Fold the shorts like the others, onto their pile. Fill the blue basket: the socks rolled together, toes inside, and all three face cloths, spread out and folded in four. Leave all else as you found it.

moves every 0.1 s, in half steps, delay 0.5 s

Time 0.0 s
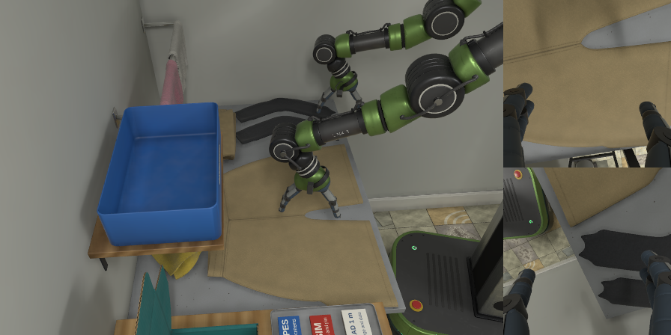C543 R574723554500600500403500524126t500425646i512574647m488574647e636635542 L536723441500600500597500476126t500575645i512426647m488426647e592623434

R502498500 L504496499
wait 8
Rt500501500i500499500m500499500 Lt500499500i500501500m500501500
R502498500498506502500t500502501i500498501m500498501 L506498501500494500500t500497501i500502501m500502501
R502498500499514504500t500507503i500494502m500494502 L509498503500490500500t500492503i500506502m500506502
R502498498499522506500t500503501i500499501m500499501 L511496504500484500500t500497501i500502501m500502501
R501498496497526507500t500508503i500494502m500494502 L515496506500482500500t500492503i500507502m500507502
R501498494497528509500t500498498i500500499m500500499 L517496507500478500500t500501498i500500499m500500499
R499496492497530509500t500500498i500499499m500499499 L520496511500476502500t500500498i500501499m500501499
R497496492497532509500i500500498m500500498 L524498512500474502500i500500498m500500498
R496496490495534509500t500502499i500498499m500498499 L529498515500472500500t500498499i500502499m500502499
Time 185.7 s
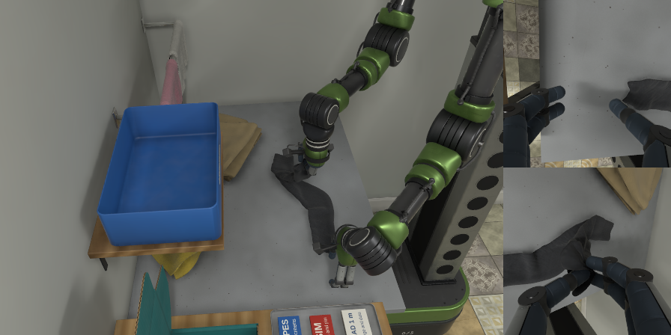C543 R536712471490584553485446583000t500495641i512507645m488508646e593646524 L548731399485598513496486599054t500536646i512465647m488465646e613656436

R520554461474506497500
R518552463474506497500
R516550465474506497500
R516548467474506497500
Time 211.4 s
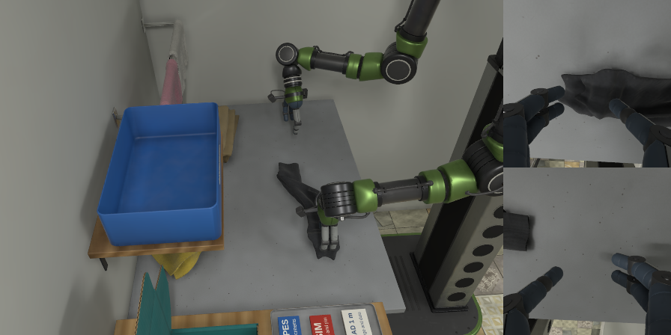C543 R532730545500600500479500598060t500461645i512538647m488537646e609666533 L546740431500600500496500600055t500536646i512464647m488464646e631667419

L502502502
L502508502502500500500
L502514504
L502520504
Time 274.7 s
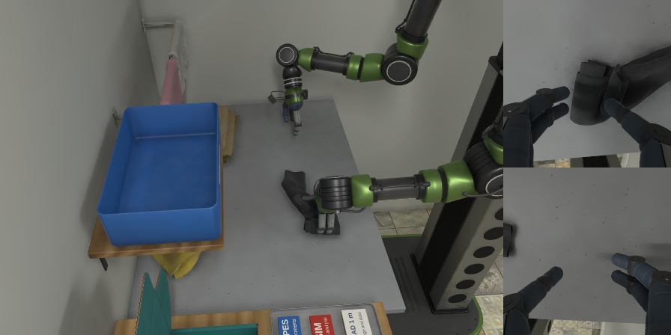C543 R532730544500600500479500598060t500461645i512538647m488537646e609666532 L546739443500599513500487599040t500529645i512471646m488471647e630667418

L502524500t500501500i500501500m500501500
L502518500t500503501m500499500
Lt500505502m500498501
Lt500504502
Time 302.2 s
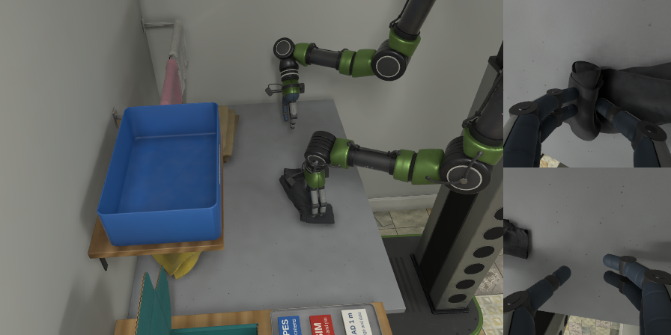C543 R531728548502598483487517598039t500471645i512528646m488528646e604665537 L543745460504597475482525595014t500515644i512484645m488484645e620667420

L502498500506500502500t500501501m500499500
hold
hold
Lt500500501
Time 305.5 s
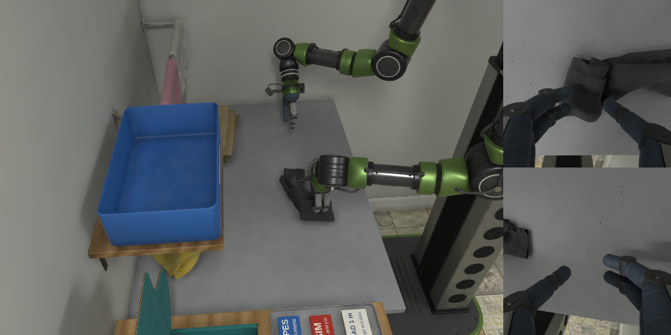C543 R531728548502598483487517598039t500471645i512528646m488528646e604665537 L544736459498599514485486598039t500529646i512473647m488473647e631667417

hold
hold
L500508498500508500500t500498500i500501500m500501500
L500518496500518500500t500495499i500504499m500504499
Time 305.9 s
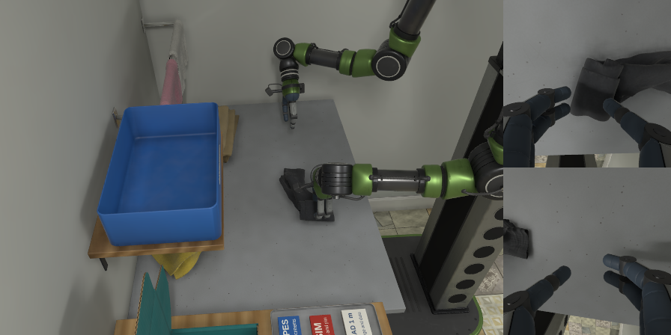C543 R531728548502598483487517598039t500471645i512528646m488528646e604665537 L544736455497599515486484598040t500529646i512472647m488472647e632667417

L500530494500524500500t500498500i500501500m500502500
L500536494498526500500t500494498i500505499m500505499
L500540496498520500500t500499500i500501500m500501500
L500536498t500495499i500504499m500504499
L502534498t500502501i500500501m500499501
L502530498
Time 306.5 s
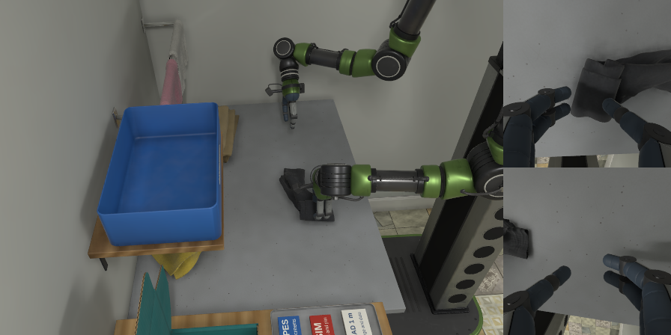C543 R531728548502598483487517598039t500471645i512528646m488528646e604665537 L544737455498599515491485598035t500526645i512474646m488474646e630667417

L502526498
L502520500t500501500m500501500
L502512502502500500500t500497499i500503499m500503499
L502508502504500500500t500498501i500504500m500504500
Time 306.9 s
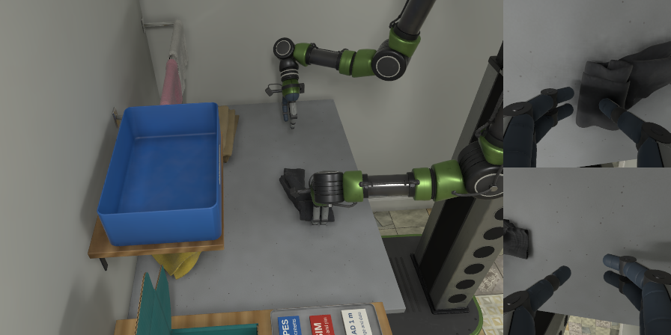C543 R530728548502598483487517598039t500471645i512528646m488528646e604665537 L544744454500599515501485599029t500523644i512476646m488477646e626667418

L502506502506500500500t500499500i500502499m500502499
L502504502506500500500t500495499i500505499m500505499
L504504504506500500500t500500501i500501500m500501500
L502504504508500500500t500498500i500502500m500502500
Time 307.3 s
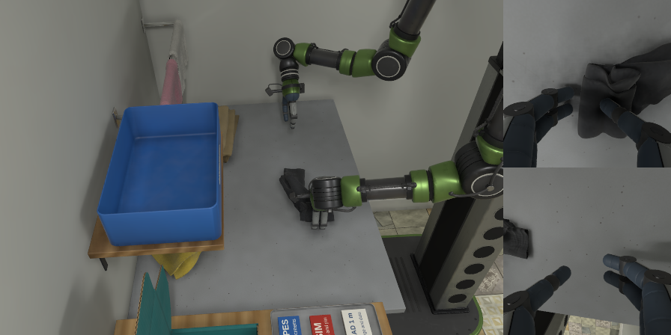C543 R531728548502598483487517598039t500471645i512528646m488528646e604665537 L544747454500599515501485599032t500524645i512476647m488476647e625667418

L502504504508500500500t500500502i500501501m500501501
L502504504510500499500t500498501i500504500m500504500
L502504504512500499500t500498501
L502504504514500499500t500497501i500505500m500504500
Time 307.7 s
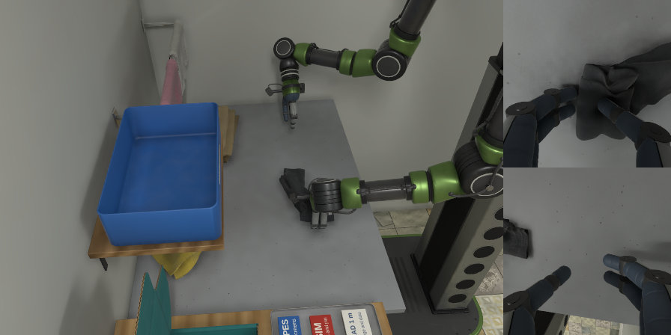C543 R531728548502598483487517598039t500471645i512528646m488528646e604665537 L544748455500598518501482598024t500521644i512480646m488480646e624667418

L502504502516500499500t500497501i500504500m500504500
L504504504518500499500t500497501i500504501m500504501
L504504504520500499500t500496500i500505500m500504500
L502504502522500499500t500499500i500502500m500502500
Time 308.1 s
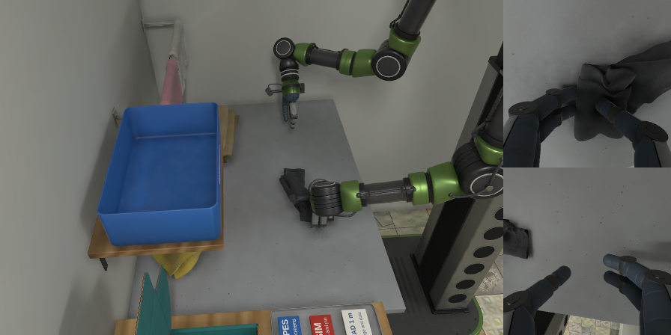C543 R531728548502598483487517598039t500471645i512528646m488528646e604665537 L544748456500597523502477597019t500518645i512482646m488482646e624667418

L502504502518500501500t500495498i500504498m500504498
Lt500491496i500507497m500507497
Lt500488495i500509496m500510496
R502498500 Lm500508497
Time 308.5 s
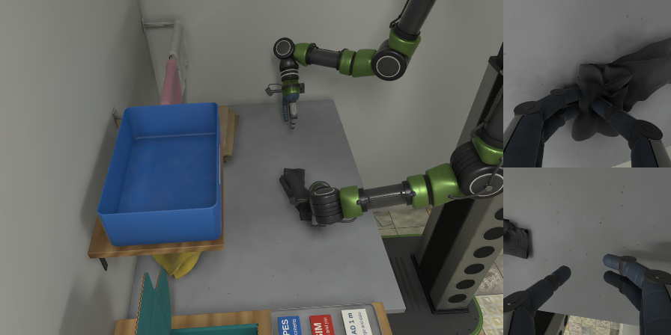C543 R531728548502598483487517598039t500471645i512528646m488528646e604665537 L544748456500595532501468595011t500514645i512486647m488486647e623667418

hold
hold
hold
hold
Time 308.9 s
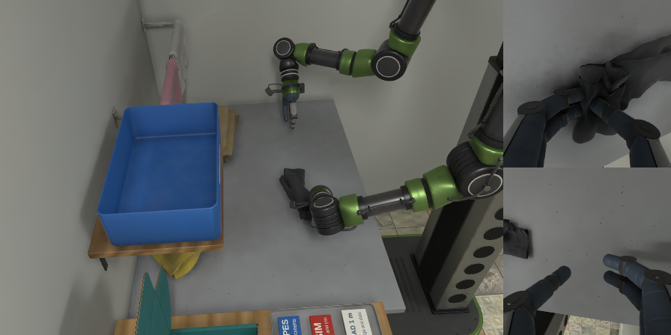C543 R530728548502598483487517598039t500471645i512528646m488528646e604665537 L544748457500591541501459591004t500511644i512490646m488489645e621667418

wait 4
L506500492
L507498482
L510496463
L511496449
L514496435
L516498427
L516498425
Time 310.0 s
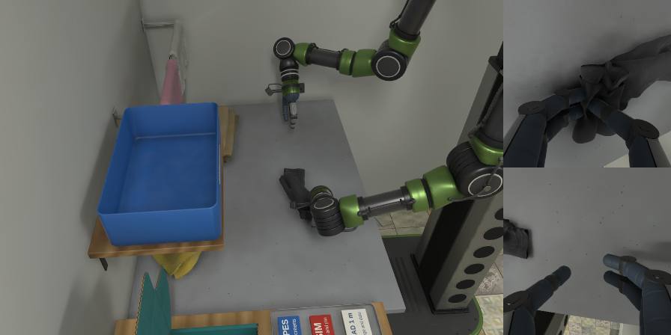C543 R531728548502598483487517598039t500471645i512528646m488528646e604665537 L544748456500591541502459591003t500510644i512490645m488490645e622667418

L514500429
L511500443
L510498459496500498500
L507490480486496499500
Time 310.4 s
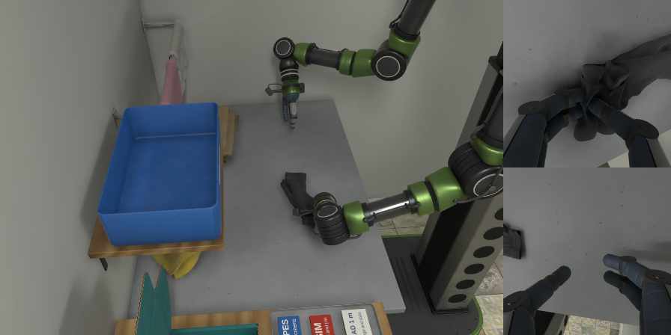C543 R531728548502598483487517598039t500471645i512528646m488528646e604665537 L546747447500591541501459591002t500510644i512490645m488490645e623667417

L504480494472494498500
L502474504464492500500
L503470510458490498500
L501470514458490498500
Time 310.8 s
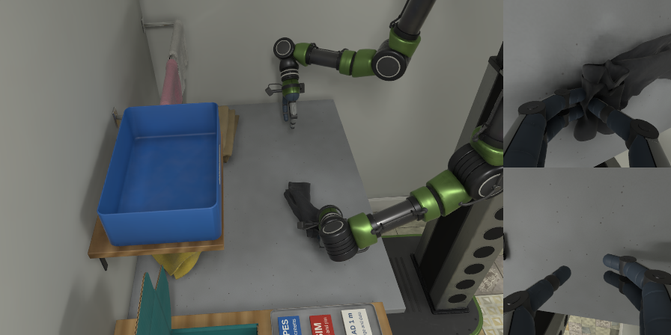C543 R531728548502598483487517598039t500471645i512528646m488528646e604665537 L547747437500591541501459591002t500510644i512490645m488490645e623667417

L499470516458490498500
L499474516460490498500
L499476518460490498500
L499478520460490498500
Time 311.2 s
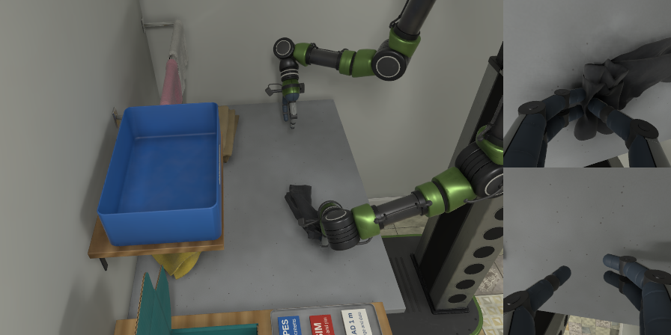C543 R531728548502598483487517598039t500471645i512528646m488528646e604665537 L548744436500597525497475597002t500509643i512490645m488490645e629667418

L499480522458490496500
L497482522458488496500
L495486524460488494500
L495490524460490494500
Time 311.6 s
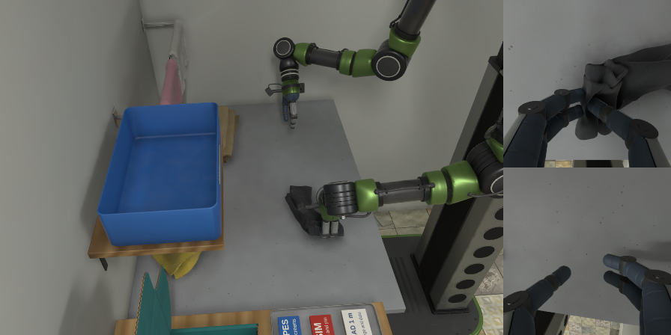C543 R531728548502598483487517598039t500471645i512528646m488528646e604665537 L547740438500600501492499600002t500509643i512490645m488490645e633667417

L496494526460490494500
L496498526459490492500
L496500526459490492500
L496502526459490492500
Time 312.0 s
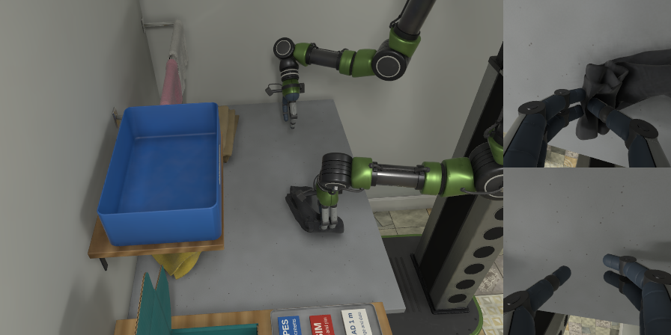C543 R531728548502598483487517598039t500471645i512528646m488528646e604665537 L547737441503598478486522596002t500509643i512490645m488490645e631667416

L496506526459490492500
L496508526459490490500
L496512526459490490500
L494514526459490488500
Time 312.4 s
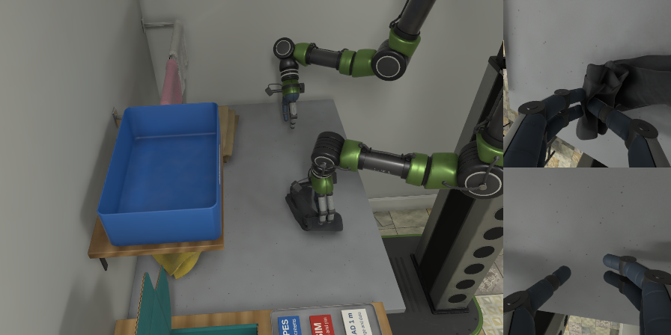C543 R530728548502598483487517598039t500471645i512528646m488528646e604665537 L546737445509590457482544588001t500509643i512490645m488490645e623667419

L494518526461490490500
L495518522469490492500
L497520520480490495500
L497522516490490497500
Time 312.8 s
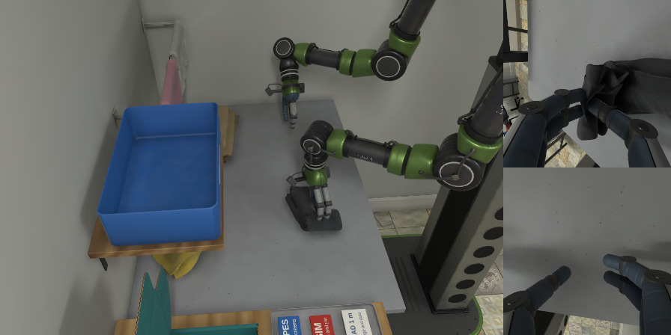C543 R531728548502598483487517598039t500471645i512528646m488528646e604665537 L545738449516577438481564574001t500508643i512490645m488490645e612666426

L499524514496490498500
L499524512500490500500
L499524510502490500500
L498518506
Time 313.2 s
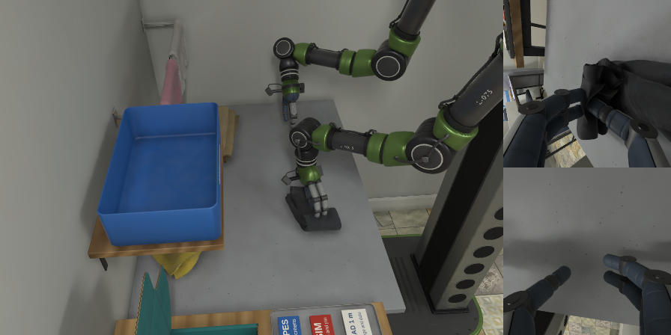C543 R530728548502598483487517598039t500471645i512528646m488528646e604665537 L544741453524563426480578560001t500508643i512490645m488490645e600662436

hold
hold
hold
hold
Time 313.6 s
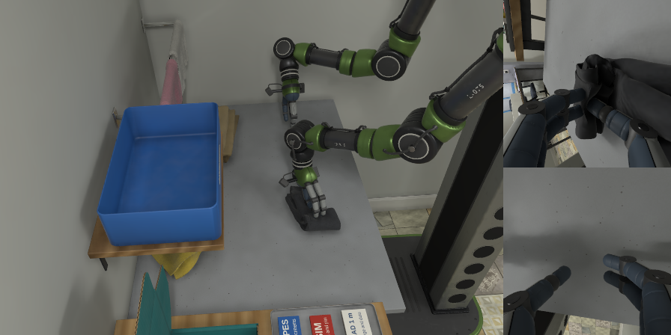C543 R531728548502598483487517598039t500471645i512528646m488528646e604665537 L544744455529561426478579557001t500508643i512490645m488490645e595659440

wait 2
L500498500514500507500
L500496500527500512500t500496498i500505498m500505498
L502494500535500516500t500503501i500499500m500499500
L502494500535500514500t500508502i500495501m500495501
L502494502531500512500t500509502i500495501m500495501
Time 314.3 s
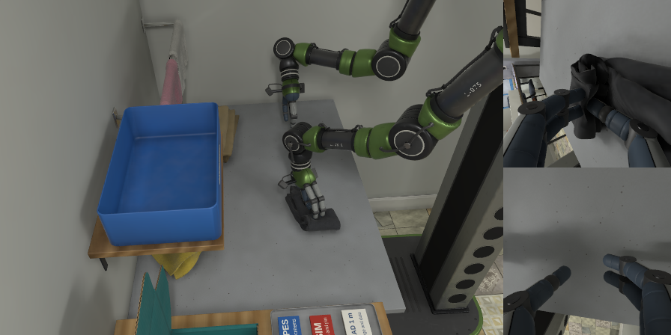C543 R531728548502598483487517598039t500471645i512528646m488528646e604665537 L544746456530561427477579557001t500508643i512490645m488490645e594658441

L500494502529500510500t500510502i500494501m500494501
L500496502525500511500t500508502i500495501m500495501
L500496502523500511500t500508501i500494500m500496500
L500496502521500509500t500506501m500498500
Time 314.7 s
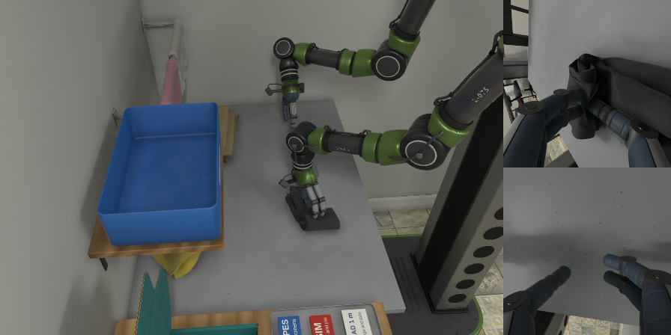C543 R531728548502598483487517598039t500471645i512528646m488528646e604665537 L543745456525574438472567568006t500511644i512487646m488488646e602663434

L500496502521500509500t500507501i500495500m500498500
L498496504518500507500
L498496504516500507500t500506500i500495500m500497500
L498496506521500509500m500497500
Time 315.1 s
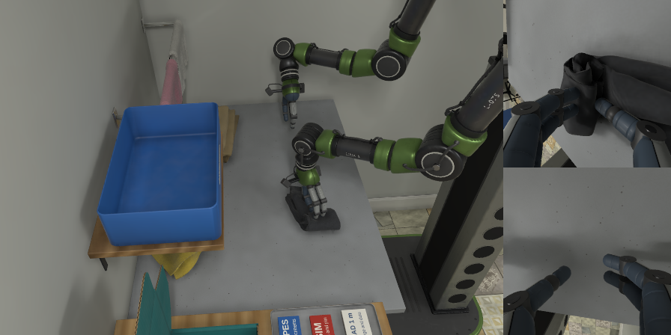C543 R530728548502598483487517598039t500471645i512528646m488528646e604665537 L543745457521583449468555577021t500520646i512481647m488481647e608665428

L498494508525500511500t500506499i500494500m500494500
L499492510527500512500m500496499
L497492510527500510500i500494500m500495500
L497492510525500511500t500499500m500497500
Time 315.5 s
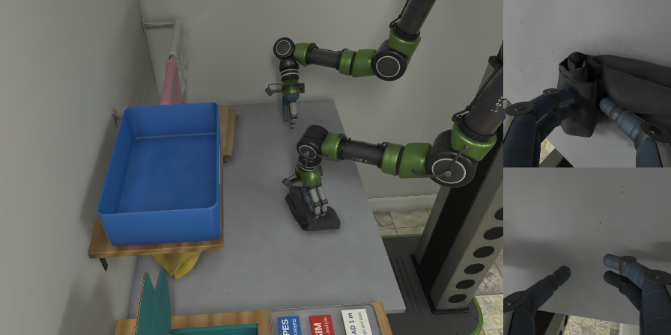C543 R531728548502598483487517598039t500471645i512528646m488528646e604665537 L543744458517589458466545583031t500526646i512476647m488479647e612666425

L497492512525500509500t500501500i500498500m500501500
L493492518529500512500t500496499i500504499m500504499
L491490525533500514500t500498500i500503500m500501500
L493492520535500514500i500502500m500502500
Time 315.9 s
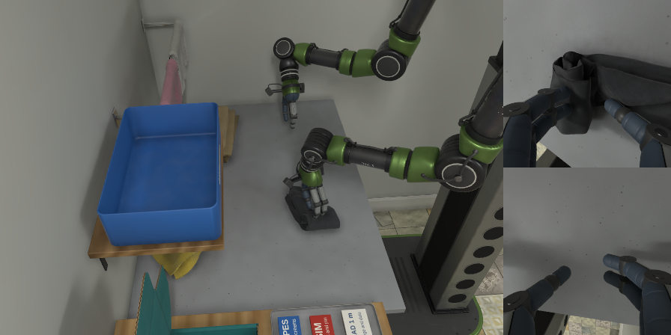C543 R531728548502598483487517598039t500471645i512528646m488528646e604665537 L542744460512595471464532588042t500531645i512470647m488474647e617667422

L495494510535500514500t500494499i500504499m500505499
L500498502535500514500t500499500i500501500m500501500
L502498498533500514500t500496499i500503499m500503499
L504486494523500511500t500502501i500501501m500497501
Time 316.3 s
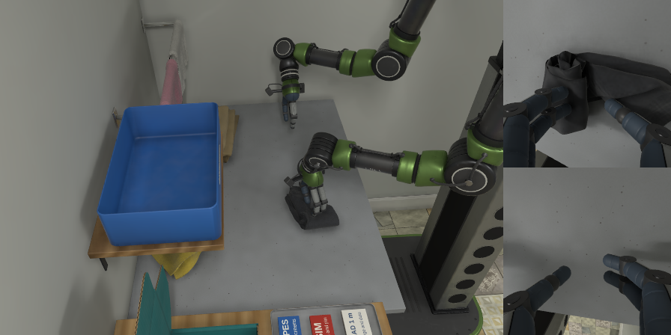C543 R530728548502598483487517598039t500471645i512528646m488528646e604665537 L541743463506599486463516591040t500529645i512470646m488474646e621667420

L505474490i500502501
L507462486
L509460481m500498500
L513468475502500500500
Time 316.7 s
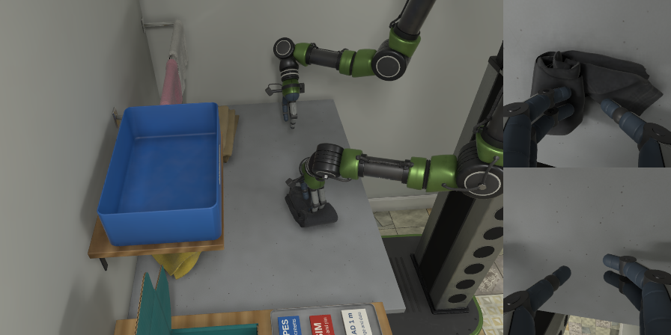C543 R531728548502598483487517598039t500471645i512528646m488528646e604665537 L540742465498600505462495592035t500526645i512472646m488476646e626667417

L516482467504500500500t500501500i500499500
L516490463504500502500m500499500
L516494461504500502500
L518496461504500502500
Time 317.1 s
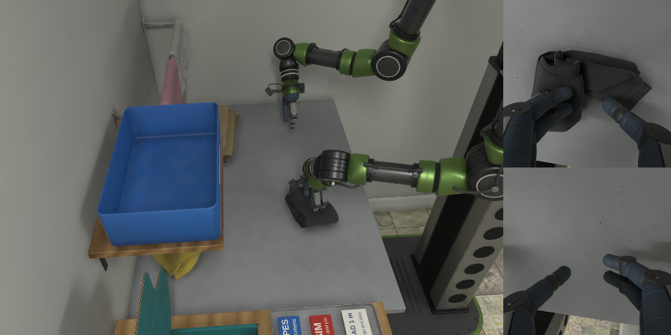C543 R531728548502598483487517598039t500471645i512528646m488528646e604665537 L540737464495599510462489592037t500528646i512474647m488474647e630667416

L518496461t500501500i500499500m500499500
L518496461504500502500
L518496463
L512496473
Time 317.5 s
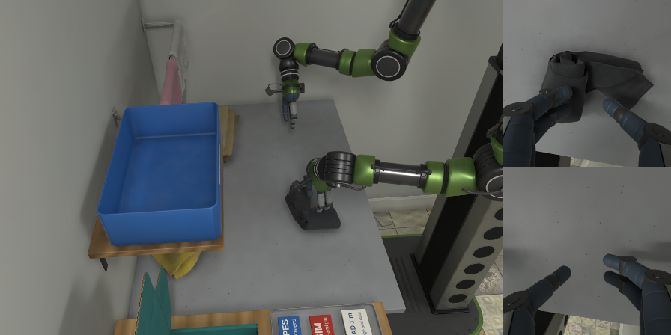C543 R531728548502598483487517598039t500471645i512528646m488528646e604665537 L543735458495599512463487592038t500528646i512473647m488473647e635667415

hold
hold
hold
hold
